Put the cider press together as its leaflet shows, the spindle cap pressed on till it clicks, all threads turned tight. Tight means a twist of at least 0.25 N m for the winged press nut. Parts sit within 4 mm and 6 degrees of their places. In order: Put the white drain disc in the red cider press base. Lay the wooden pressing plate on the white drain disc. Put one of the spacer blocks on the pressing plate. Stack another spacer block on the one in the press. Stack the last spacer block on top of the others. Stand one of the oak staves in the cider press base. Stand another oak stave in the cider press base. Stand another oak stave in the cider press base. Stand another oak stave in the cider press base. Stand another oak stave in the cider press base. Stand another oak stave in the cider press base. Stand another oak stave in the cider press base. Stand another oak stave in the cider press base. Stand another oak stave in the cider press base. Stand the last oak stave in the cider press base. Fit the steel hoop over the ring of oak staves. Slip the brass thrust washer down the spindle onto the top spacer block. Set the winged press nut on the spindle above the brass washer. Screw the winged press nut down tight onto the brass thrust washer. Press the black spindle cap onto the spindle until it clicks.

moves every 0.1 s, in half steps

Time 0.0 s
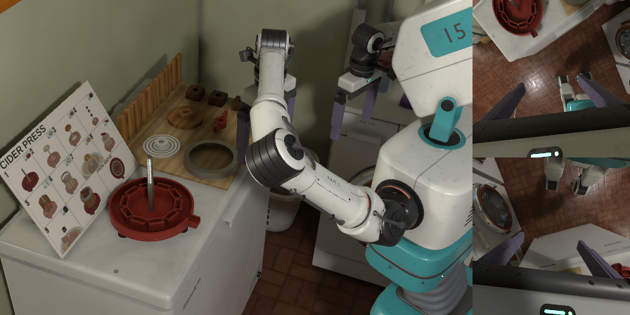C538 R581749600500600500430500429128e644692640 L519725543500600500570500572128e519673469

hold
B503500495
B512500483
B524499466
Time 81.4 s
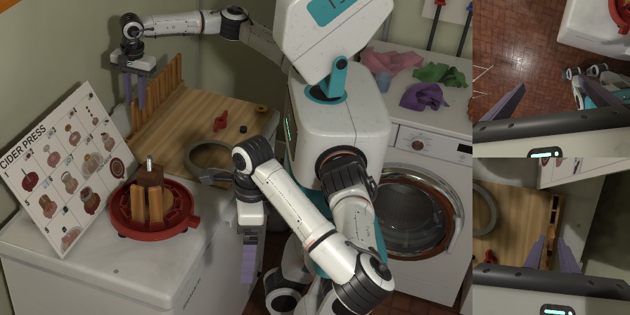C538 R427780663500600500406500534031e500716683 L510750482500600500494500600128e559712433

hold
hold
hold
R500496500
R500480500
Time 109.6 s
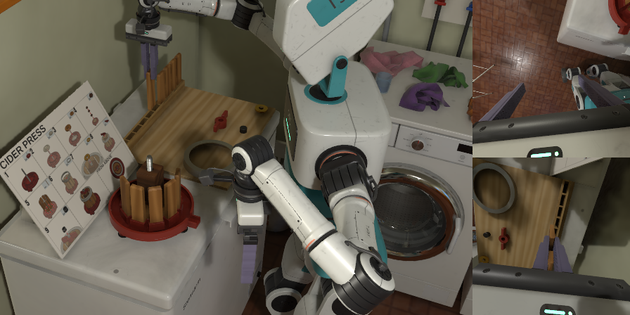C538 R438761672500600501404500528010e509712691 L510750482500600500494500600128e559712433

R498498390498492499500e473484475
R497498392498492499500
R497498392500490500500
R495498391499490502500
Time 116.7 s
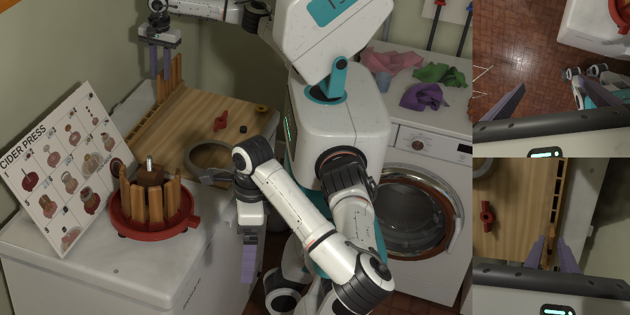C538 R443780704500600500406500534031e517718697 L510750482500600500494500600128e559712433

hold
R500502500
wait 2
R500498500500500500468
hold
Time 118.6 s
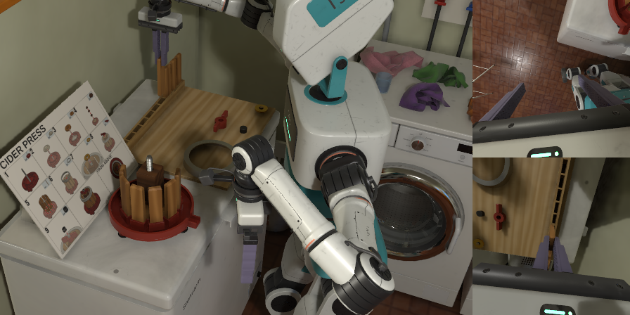C538 R444763699499600500405499530010e517714696 L510750482500600500494500600128e559712433

R522482410501478498500
R525494396500474500500e512496507
R528498391498474499500e507492503
R528498391496476499500
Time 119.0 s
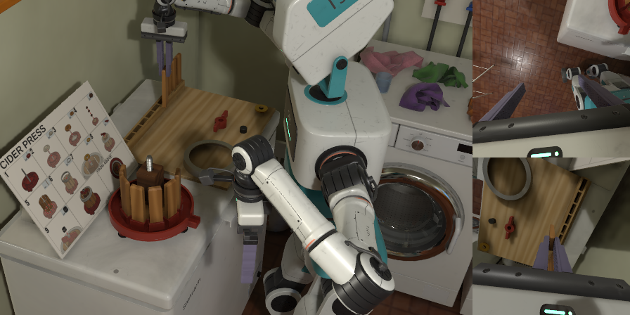C538 R449761677499600501401499512010e519713698 L510750482500600500494500600128e559712433

R528500391496474499500
R528500389499474497500
R526500388499474497500
R526500390498474499500
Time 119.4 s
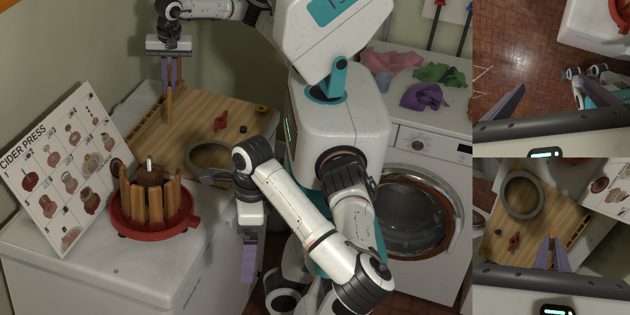C538 R455761653500600501400500492010e516712695 L510750482500600500494500600128e559712433

R528500391498474499500
R528498391498474499500e461482468
R528500391498474499500e459478462
R528500391498476499500
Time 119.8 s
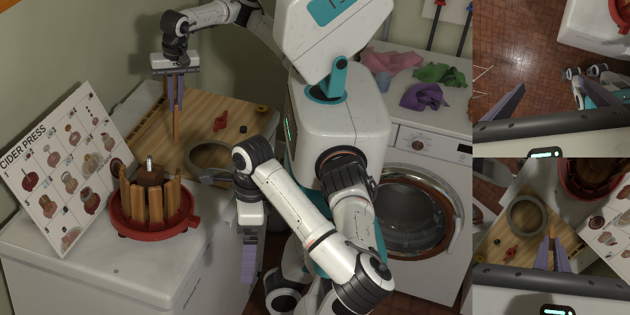C538 R461761629499600501404500473010e507708689 L510750482500600500494500600128e559712433

R525498392498474499500
R525498392498474499500
R525500392498476499500
R522500393498476499500
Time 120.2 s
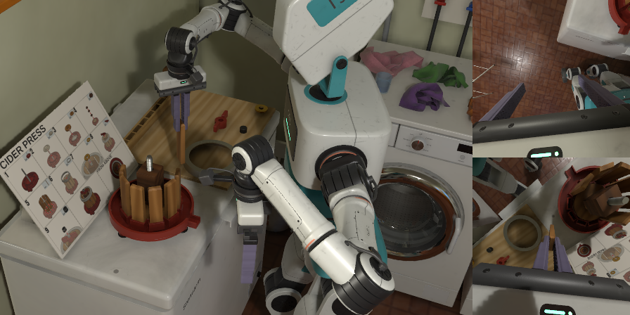C538 R467760605500600501410500456010e496705676 L510750482500600500494500600128e559712433

R515502396498478499500e456484425
R499504403498482499500e461484423
R484508410499488502500
R478514429499492502500
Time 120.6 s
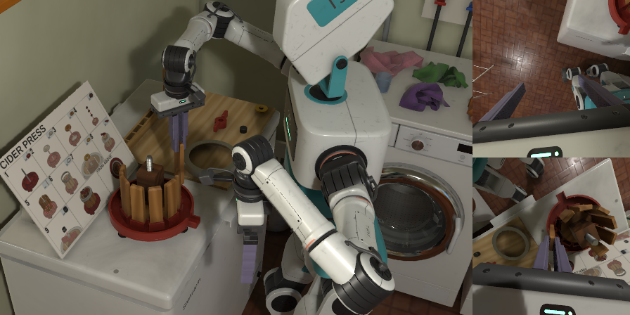C538 R466762585500600501416501445010e487702658 L510750482500600500494500600128e559712433

R483522457
R490522481
hold
hold
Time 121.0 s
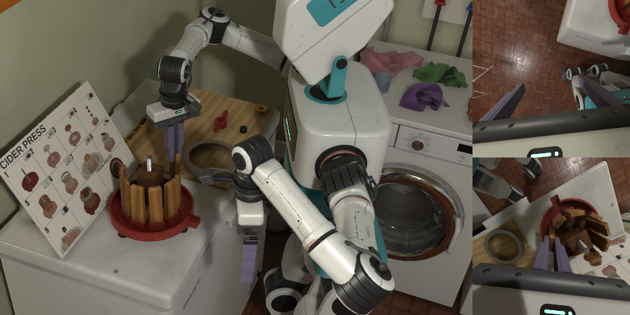C538 R464765581500600500417500444010e485704653 L510750482500600500494500600128e559712433

hold
R500510500
R498520499498498499500
R499524502
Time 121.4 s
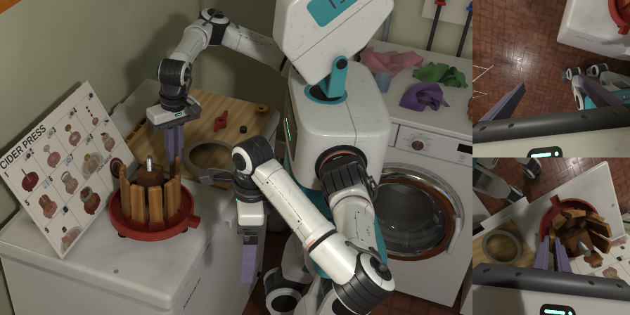C538 R464768581500600499417500444010e485705653 L510750482500600500494500600128e559712433

R499524502
R500526500
R501524498
R500516500
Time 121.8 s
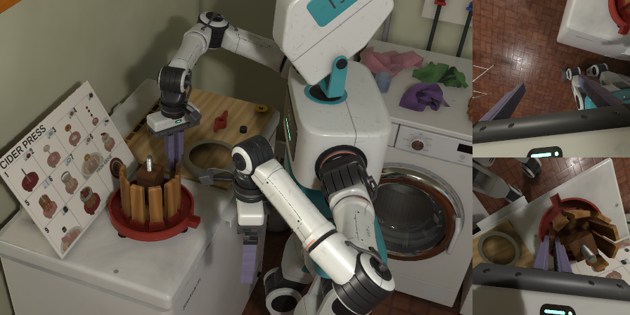C538 R464773581500600499417500444010e484708654 L510750482500600500494500600128e559712433

hold
hold
R500500500500500500521
hold
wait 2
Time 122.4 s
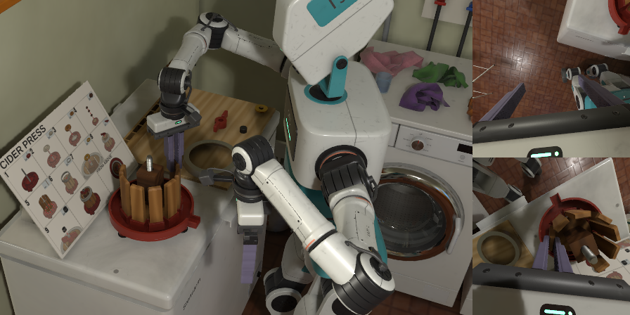C538 R464773581500600499417500444023e484708654 L510750482500600500494500600128e559712433

hold
hold
R500496500
R500478500
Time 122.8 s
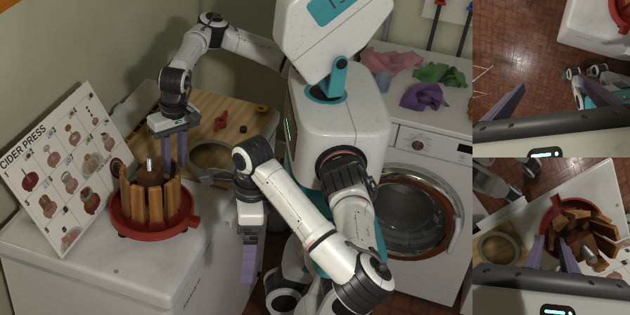C538 R464773581500600499417500444031e484708654 L510750482500600500494500600128e559712433

R500458500
R499442504500502500500
R498440512
R494458543500508500500
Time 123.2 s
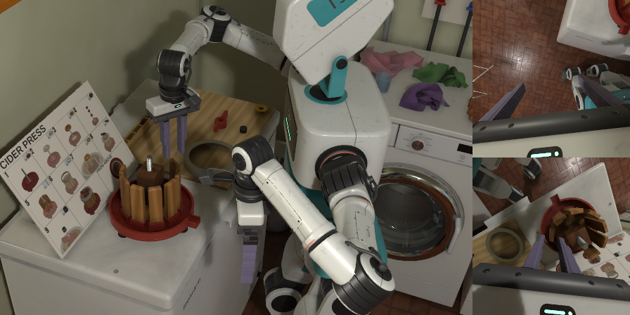C538 R464761583500600499417499445031e485704654 L510750482500600500494500600128e559712433

R491478574500516500500
R489494594501520498500
R487502604501520498500e539504575
R486504606502522501500
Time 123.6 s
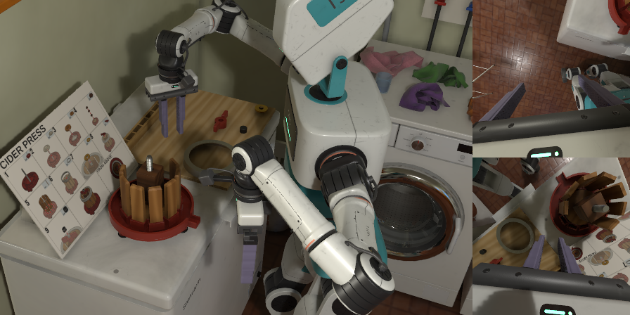C538 R461760604500600499409499458031e492704669 L510750482500600500494500600128e559712433

R486502606502522501500
R486504606501522498500
R486504608501522498500
R486504608502522501500
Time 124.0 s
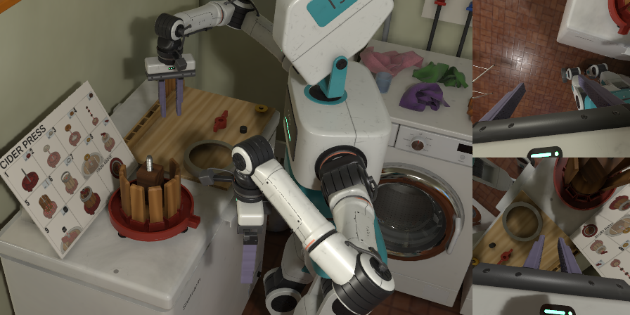C538 R458760627500600499403500474031e503708684 L510750482500600500494500600128e559712433

R486504606502522501500
R486504606503522499500
R485502606503522499500e543508534
R485502606502520501500e540504529
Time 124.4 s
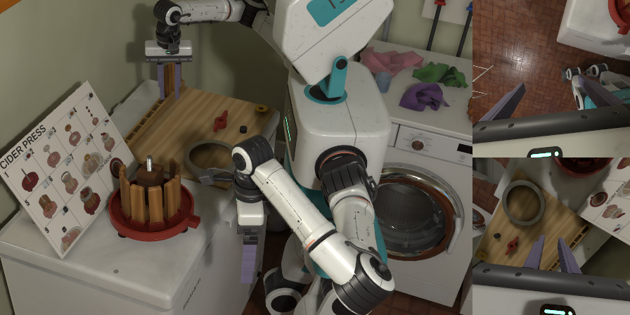C538 R455761651500600500400500490031e513711693 L510750482500600500494500600128e559712433

R485502606500520500500
R486504606500522500500
R486504608502522501500
R486502606502522501500
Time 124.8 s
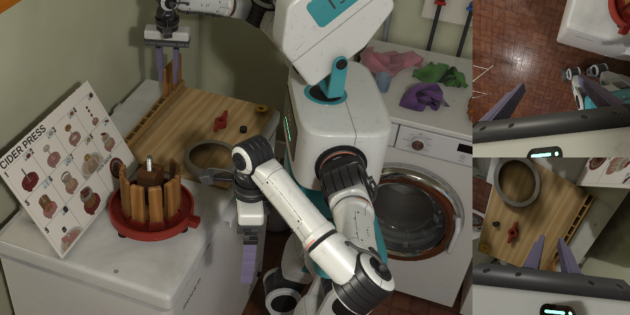C538 R452762674500600499400500506031e520713698 L510750482500600500494500600128e559712433

R485502606502522501500
R485504606502522501500
R485504606502522501500
R485504606502522501500
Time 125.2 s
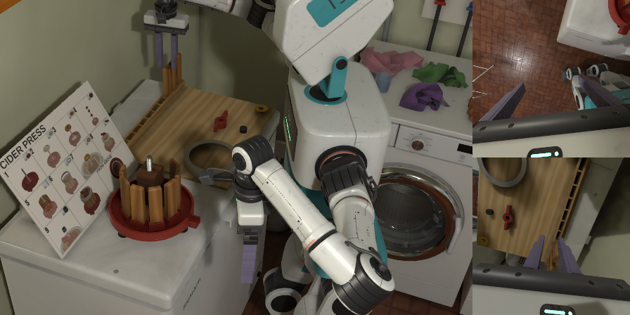C538 R449762697500600499403500523031e521714699 L510750482500600500494500600128e559712433

R485506604502520501500e486492492
R487524587504516501500e483496493
R490542565504514501500e491508496
R493560536e497516501
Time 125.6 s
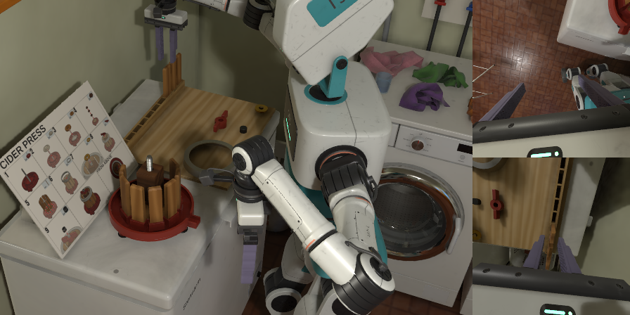C538 R447769714500600499406500534031e519715698 L510750482500600500494500600128e559712433

R496566511
R498558499
R498540499
R498520499
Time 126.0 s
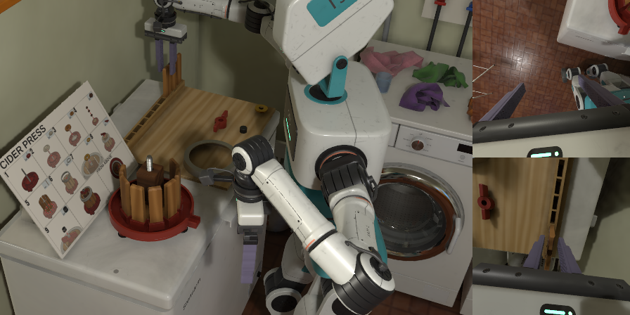C538 R446780715500600500406500534031e519718698 L510750482500600500494500600128e559712433

hold
hold
R500500500
R500500500500500500468
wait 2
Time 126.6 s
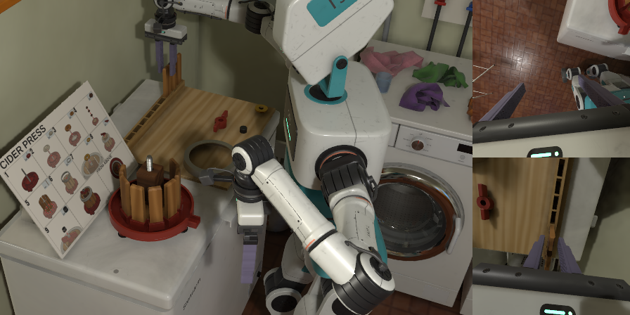C538 R446780715500600500406500534023e520718699 L510750482500600500494500600128e559712433

hold
hold
hold
R500496500
R500478500
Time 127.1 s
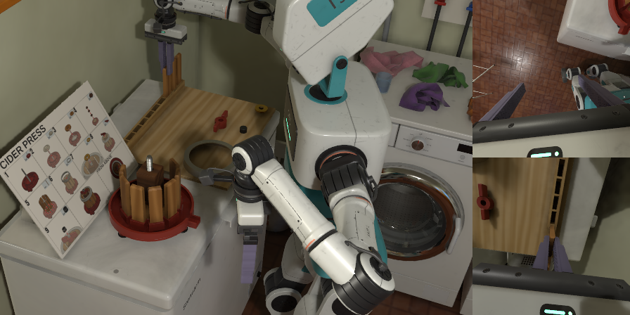C538 R446780715500600500406500534010e520718699 L510750482500600500494500600128e559712433

R500458500
R500440500
R500432496
R498438478500502500500
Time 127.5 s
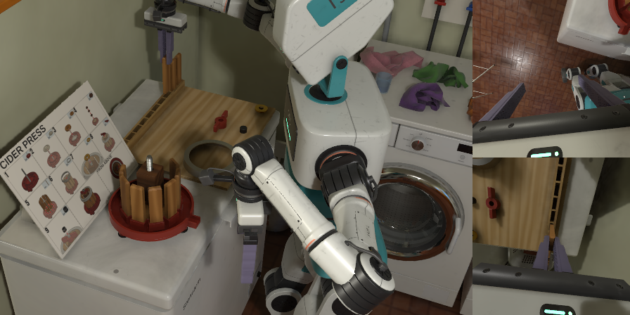C538 R446768714500600500406500534010e518715698 L510750482500600500494500600128e559712433

R494450455500504500500
R490470427501506498500
R486486404500506500500
R486498394498508499500
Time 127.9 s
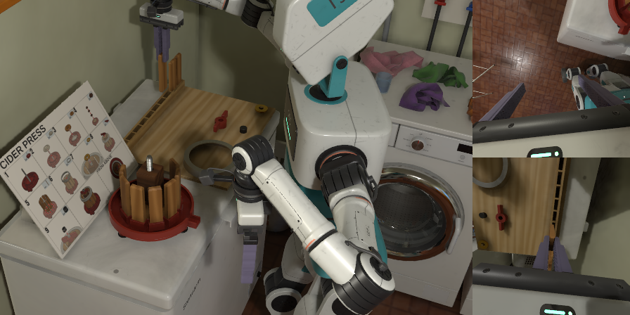C538 R444761700500600501407499538010e517713696 L510750482500600500494500600128e559712433

R485500391498508499500
R485498391498508499500e475488482
R485498391498508499500
R485498391498508499500
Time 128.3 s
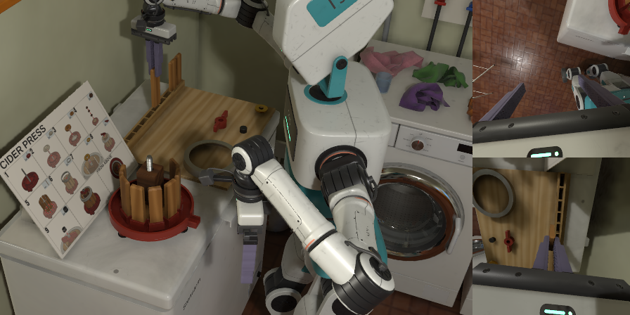C538 R441761676500600501410500544010e512711693 L510750482500600500494500600128e559712433

R484500393500508500500
R486500394499508502500
R486498394497506501500
R486498392498506499500
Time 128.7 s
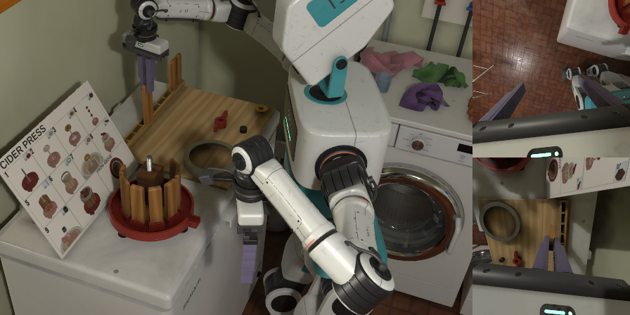C538 R438760652500600500413499549010e503710685 L510750482500600500494500600128e559712433

R485498391500508500500e458484449
R484500393500508500500
R484498393497508501500
R484500393497508501500
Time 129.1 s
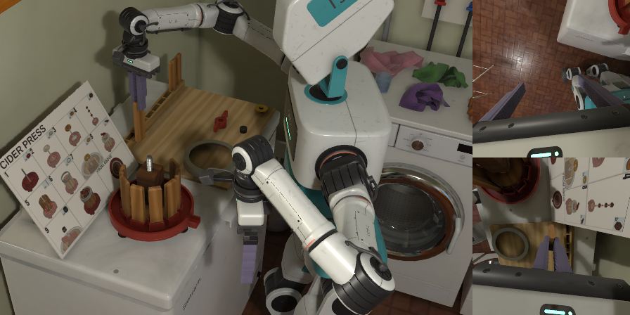C538 R434760629500600500416500554010e494707673 L510750482500600500494500600128e559712433

R484498393500508500500
R486498394500508500500
R488498394499506502500
R495502397499506502500
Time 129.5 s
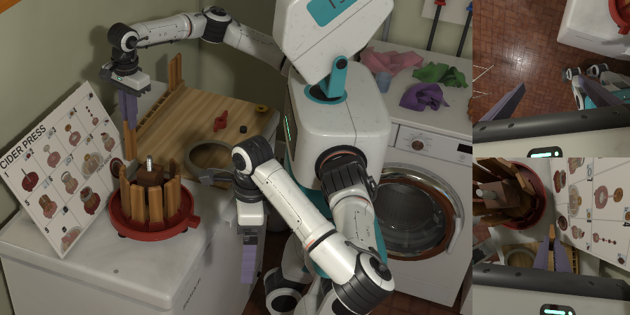C538 R431760605500600500419500559010e485706656 L510750482500600500494500600128e559712433

R502504400499506502500
R512506408499504502500
R522510423
R520518448500502500500
